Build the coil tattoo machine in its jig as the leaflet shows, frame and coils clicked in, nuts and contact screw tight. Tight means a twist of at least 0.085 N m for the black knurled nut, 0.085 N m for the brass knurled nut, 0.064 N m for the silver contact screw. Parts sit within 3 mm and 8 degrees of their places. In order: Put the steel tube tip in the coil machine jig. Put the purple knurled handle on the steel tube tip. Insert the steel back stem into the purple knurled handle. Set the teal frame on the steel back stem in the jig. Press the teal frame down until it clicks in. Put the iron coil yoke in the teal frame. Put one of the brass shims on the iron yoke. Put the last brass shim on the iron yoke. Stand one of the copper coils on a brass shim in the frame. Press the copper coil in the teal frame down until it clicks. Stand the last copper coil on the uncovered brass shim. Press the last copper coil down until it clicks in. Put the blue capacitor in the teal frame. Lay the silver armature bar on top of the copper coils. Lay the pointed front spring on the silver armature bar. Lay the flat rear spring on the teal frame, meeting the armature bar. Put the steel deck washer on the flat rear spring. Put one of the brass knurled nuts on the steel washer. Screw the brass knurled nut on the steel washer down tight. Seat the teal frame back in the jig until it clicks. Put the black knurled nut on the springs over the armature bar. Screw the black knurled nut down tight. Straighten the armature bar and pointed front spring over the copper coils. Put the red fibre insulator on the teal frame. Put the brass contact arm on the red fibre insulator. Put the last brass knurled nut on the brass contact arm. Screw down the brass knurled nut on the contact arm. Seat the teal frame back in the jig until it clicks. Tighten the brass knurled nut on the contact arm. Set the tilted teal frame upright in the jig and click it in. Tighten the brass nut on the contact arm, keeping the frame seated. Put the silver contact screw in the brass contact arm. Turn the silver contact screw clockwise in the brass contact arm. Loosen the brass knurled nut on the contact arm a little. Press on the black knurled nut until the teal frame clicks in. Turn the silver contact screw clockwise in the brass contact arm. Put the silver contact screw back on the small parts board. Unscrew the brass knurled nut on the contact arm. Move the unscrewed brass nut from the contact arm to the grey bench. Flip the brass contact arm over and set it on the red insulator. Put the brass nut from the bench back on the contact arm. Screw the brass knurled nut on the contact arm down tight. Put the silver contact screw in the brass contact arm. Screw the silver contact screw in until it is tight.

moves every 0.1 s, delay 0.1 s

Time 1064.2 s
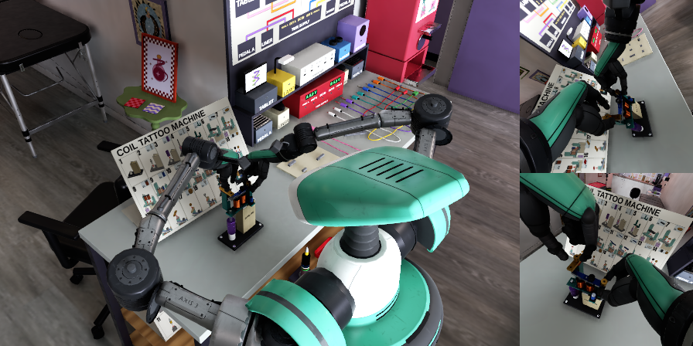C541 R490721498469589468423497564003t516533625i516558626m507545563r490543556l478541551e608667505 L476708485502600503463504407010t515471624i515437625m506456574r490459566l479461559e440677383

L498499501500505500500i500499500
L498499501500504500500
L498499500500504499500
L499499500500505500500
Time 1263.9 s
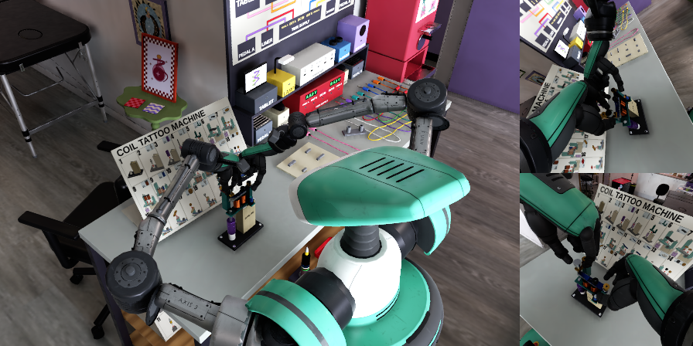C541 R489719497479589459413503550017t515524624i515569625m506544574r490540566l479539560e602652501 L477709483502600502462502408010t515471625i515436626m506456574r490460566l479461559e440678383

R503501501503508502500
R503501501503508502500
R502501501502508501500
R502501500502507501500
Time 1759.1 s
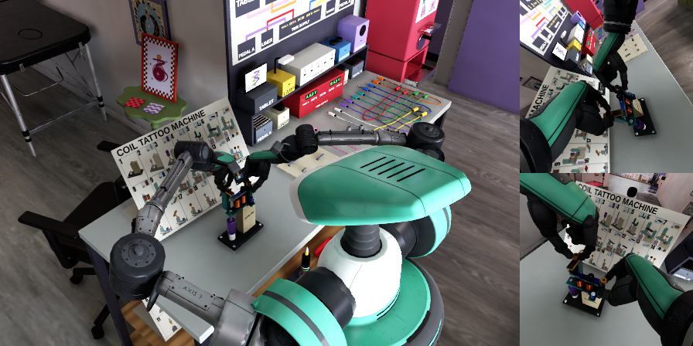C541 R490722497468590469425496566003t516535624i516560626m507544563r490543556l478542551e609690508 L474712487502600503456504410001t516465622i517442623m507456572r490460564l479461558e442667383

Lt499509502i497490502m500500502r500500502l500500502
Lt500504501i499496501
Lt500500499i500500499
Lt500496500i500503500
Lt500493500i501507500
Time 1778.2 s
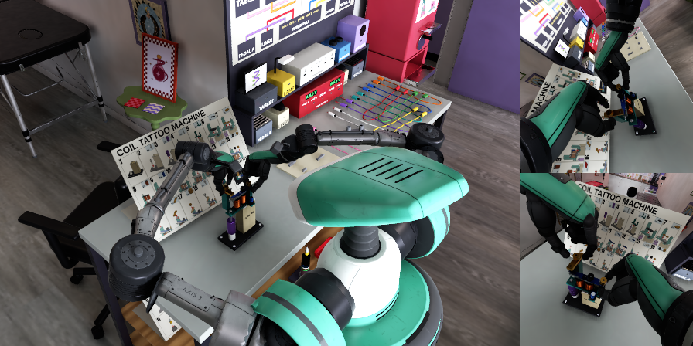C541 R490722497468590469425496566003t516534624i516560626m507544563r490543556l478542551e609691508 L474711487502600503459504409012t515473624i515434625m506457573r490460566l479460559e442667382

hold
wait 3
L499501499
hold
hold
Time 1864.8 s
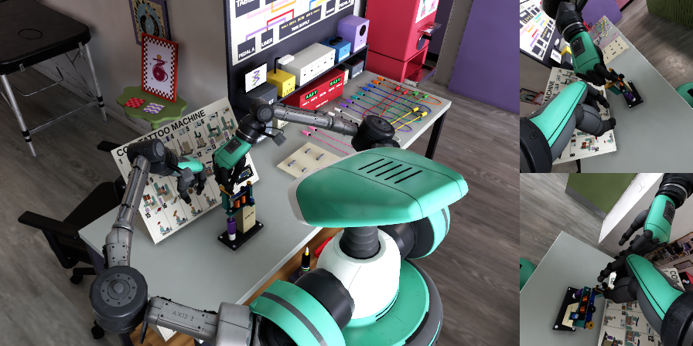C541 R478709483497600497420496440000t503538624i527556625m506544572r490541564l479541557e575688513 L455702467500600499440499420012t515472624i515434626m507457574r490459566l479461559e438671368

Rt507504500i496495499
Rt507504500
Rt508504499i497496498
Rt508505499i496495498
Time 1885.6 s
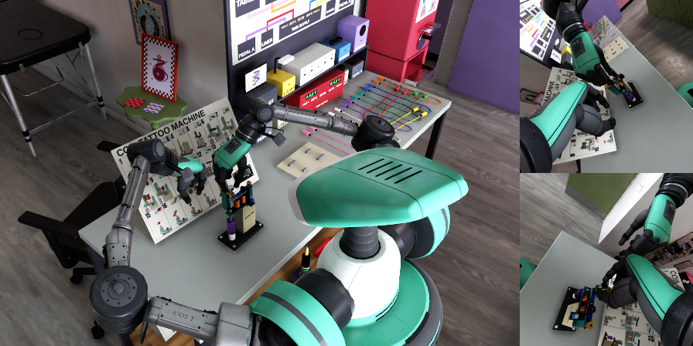C541 R477709483497600497420496440010t515529624i516564626m506544572r490541564l479541557e575688513 L455702467500600499440499420012t515472624i515434626m507457574r490459566l479461559e438671368

Rt487505500i512496500
Rt490508500i509494500
Rt497508500i503493500
Rt504509499i497492498
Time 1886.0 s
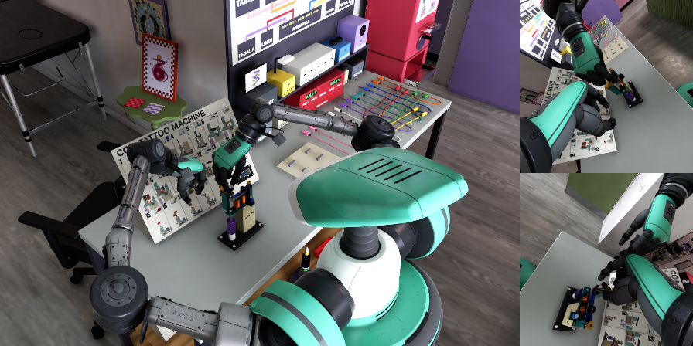C541 R477709483497600497420496440003t502534625i528559626m506544572r490541564l479541557e575688513 L455702467500600499440499420012t515472624i515434626m507457574r490459566l479461559e438671368

Rt508509499i495491498
Rt508505500
Rt507504500i497495499
Rt507504499i496495498
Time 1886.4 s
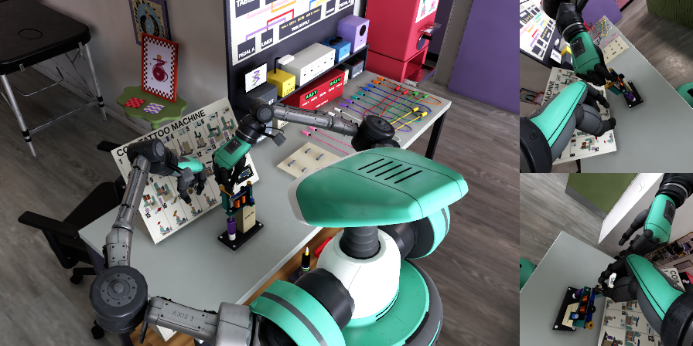C541 R477709483497600497420496440000t505538625i525555626m506544572r490541564l479541557e575688513 L455702467500600499440499420012t515472624i515434626m507457574r490459566l479461559e438671368

Rt508504499
Rt509505498i496495497
Ri496495497
Rt509507497i496494497
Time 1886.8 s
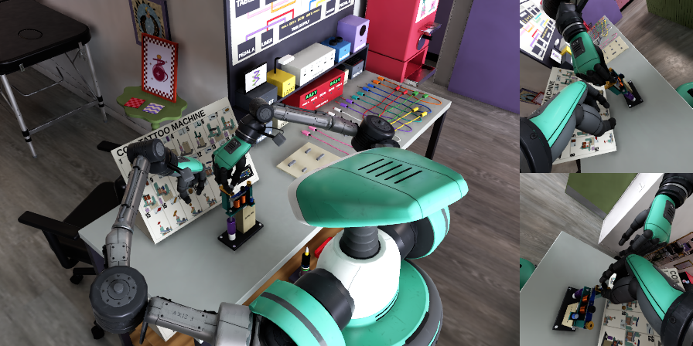C541 R477709483497600497420496440001t509535625i521558626m506544572r490541564l479541557e575688513 L455702467500600499440499420012t515472624i515434626m507457574r490459566l479461559e438671368

Ri496493498
Rt507508497
Rt503499500i498501500
Rt502496500i499504500
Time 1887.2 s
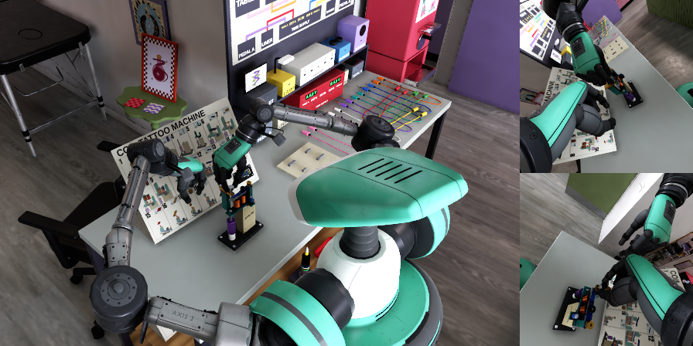C541 R477709483497600497420496440003t514534624i515560626m506544572r490541564l479541557e575688513 L455702467500600499440499420012t515472624i515434626m507457574r490459566l479461559e438671368

Rt502495500i500505500
Rt498497500i502504500
Rt492500500i507501500
Rt488504500i511497500
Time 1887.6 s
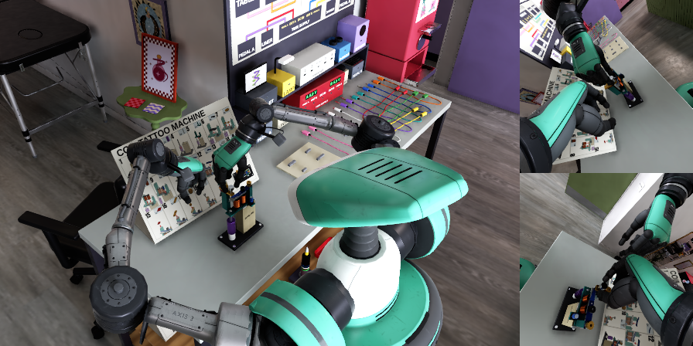C541 R477709483497600497420496440010t515529624i517564626m506544572r490541564l479541557e575688513 L455702467500600499440499420012t515472624i515434626m507457574r490459566l479461559e438671368

Rt488506500i511494500
Rt494507500i505493500
Rt501508500i499492499
Rt506509499i495491498
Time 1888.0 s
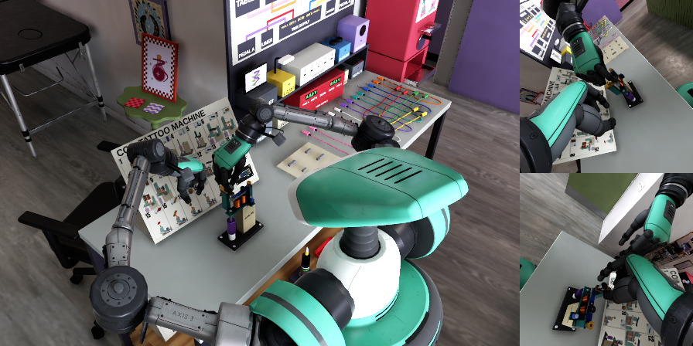C541 R477709483497600497420496440001t502535625i528558626m506544572r490541564l479541557e575688513 L455702467500600499440499420012t515472624i515434626m507457574r490459566l479461559e438671368

Rt507508499i495492498
Rt507504499i497495498
R500500500t507504499i497495498
Rt508504499i497495498
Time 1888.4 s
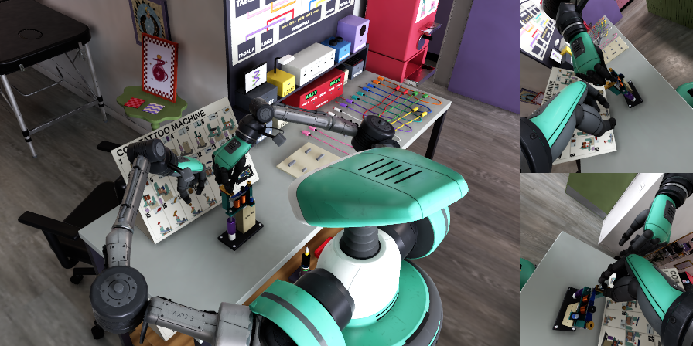C541 R478709483497600497420496440000t505538625i524556626m506544572r490541564l479541557e575688513 L455702467500600499440499420012t515472624i515434626m507457574r490459566l479461559e438671368

Rt508504499i496495498
Rt509505498i496495497
Rt509506498i495494497
Rt509507497
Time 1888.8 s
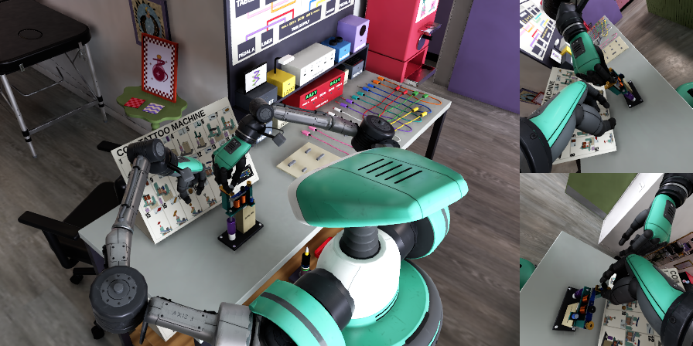C541 R477709483497600497420496440001t509535625i520558626m506544572r490541564l479541557e575688513 L455702467500600499440499420012t515472624i515434626m507457574r490459566l479461559e438671368

hold
Rt506509497
Rt503498500i499503500
Rt502495500i498506500
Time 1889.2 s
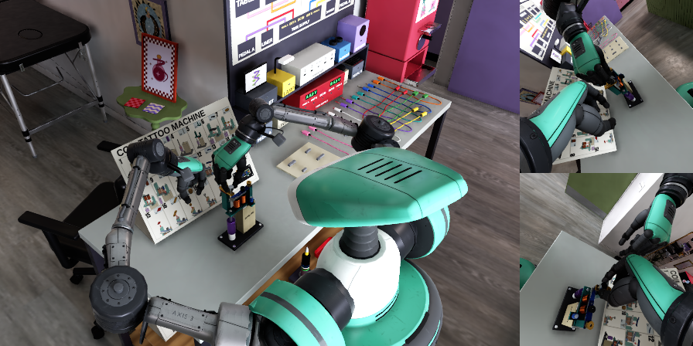C541 R477709483497600497420496440003t515533624i516559626m506544572r490541564l479541557e575688513 L455702467500600499440499420012t515472624i515434626m507457574r490459566l479461559e438671368

Rt500496500i499505500
Rt494498500i504502500
Rt489502500i510498500
Rt487505500i512495500
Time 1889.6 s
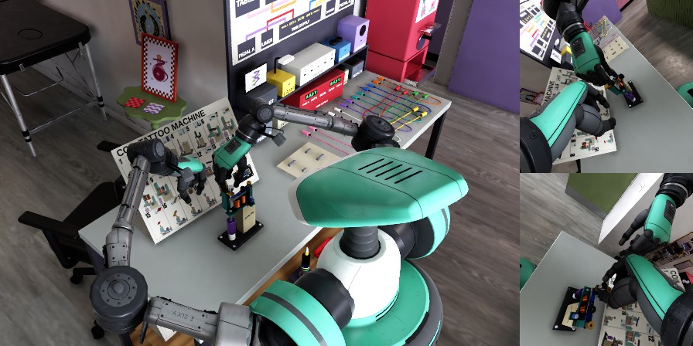C541 R477709483497600497420496440010t512529624i518564626m506544572r490541564l479541557e575688513 L455702467500600499440499420012t515472624i515434626m507457574r490459566l479461559e438671368

Rt492507500i508494500
Rt499508500i502493500
Rt505509499i497491498
Rt507509499i495491498
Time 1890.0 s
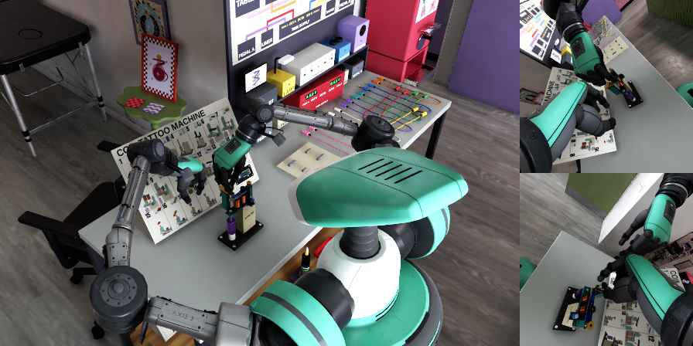C541 R477709483497600497420496440000t504538624i527555626m506544572r490541564l479541557e575688513 L455702467500600499440499420012t515472624i515434626m507457574r490459566l479461559e438671368

Rt507505499i496495498
hold
Rt508504499i497495498
Rt508504499i496495498
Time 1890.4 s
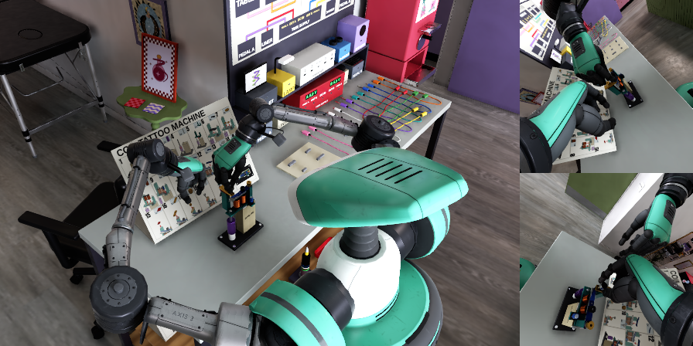C541 R477709483497600497420496440000t506538624i524556626m506544572r490541564l479541557e575688513 L455702467500600499440499420012t515472624i515434626m507457574r490459566l479461559e438671368

Rt509505499i495495498
Rt509505498i495495497
Rt509507497i496494497
Rt508508497
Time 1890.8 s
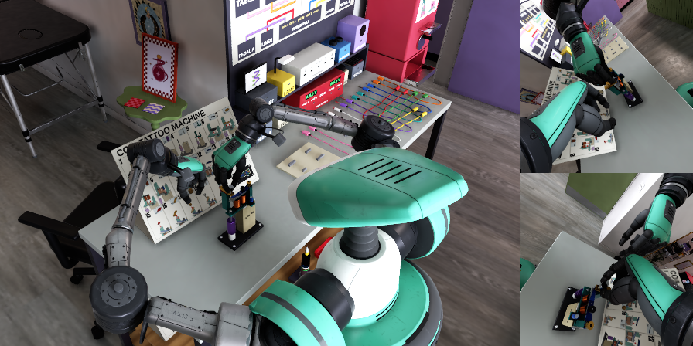C541 R477709483497600497420496440002t512534625i518559626m506544572r490541564l479541557e575688513 L455702467500600499440499420012t515472624i515434626m507457574r490459566l479461559e438671368

Ri499492498
Rt503499500i498501500
Rt502496500i498504500
Rt501495500i499505500
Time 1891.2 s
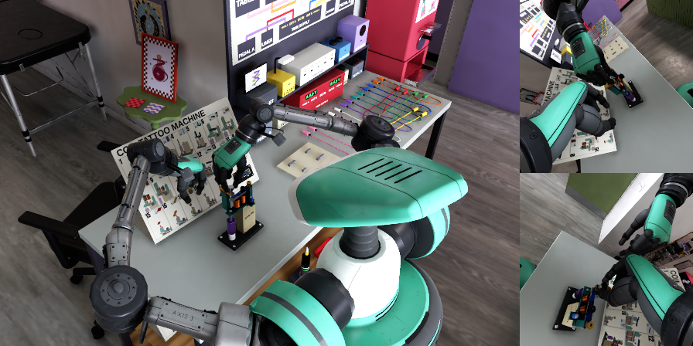C541 R477709483497600497420496440006t516532625i515561626m506544572r490541564l479541557e575688513 L455702467500600499440499420012t515472624i515434626m507457574r490459566l479461559e438671368

Rt497497500i503503500
Rt491500500i508500500
Rt487504500i511496500
Rt488506500i510494500
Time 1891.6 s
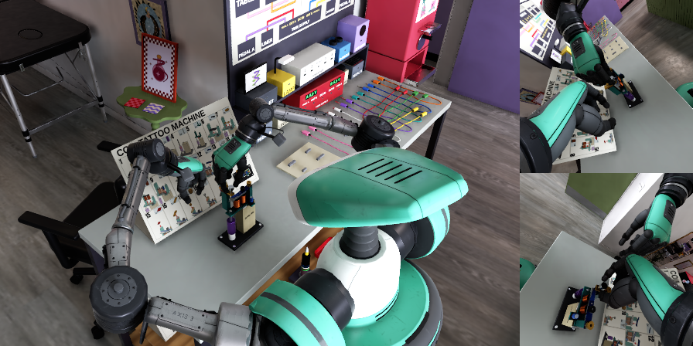C541 R477709483497600497420496440009t510530625i521563626m506544572r490541564l479541557e575688513 L455702467500600499440499420012t515472624i515434626m507457574r490459566l479461559e438671368

Rt495507500i504494500
Rt503509499i499492498
Rt507510499i495491498
Rt509506499
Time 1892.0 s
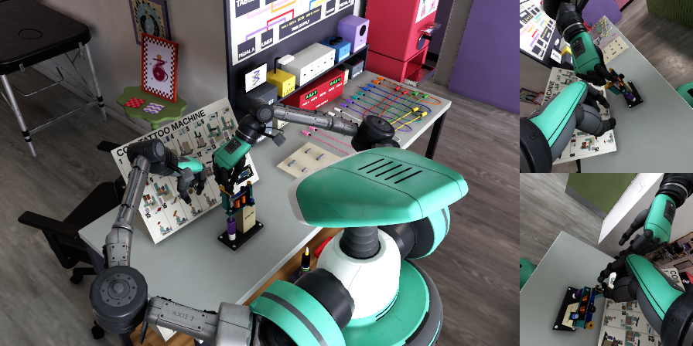C541 R477709483497600497420496440000t504538624i527555625m506544572r490541564l479541557e575688513 L455702467500600499440499420012t515472624i515434626m507457574r490459566l479461559e438671368

hold
Ri497495498
Rt507504499i496495498
Rt508505498i495495497
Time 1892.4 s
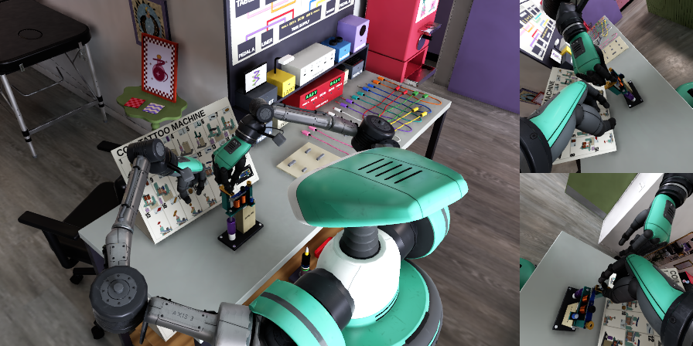C541 R477709483497600497420496440000t506537624i524556626m506544572r490541564l479541557e575688513 L455702467500600499440499420012t515472624i515434626m507457574r490459566l479461559e438671368

Rt509505498i495495497
Rt509506498
Rt509507498i497493498
hold
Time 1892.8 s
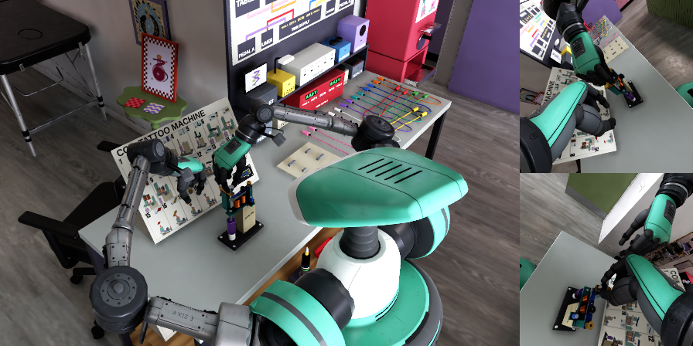C541 R477709483497600497420496440002t512534625i518559626m506544572r490541564l479541557e575688513 L455702467500600499440499420012t515472624i515434626m507457574r490459566l479461559e438671368

Rt504500500i498501500
Rt502497500i499503500
Rt501495500i499505500
Rt499496500i501504500
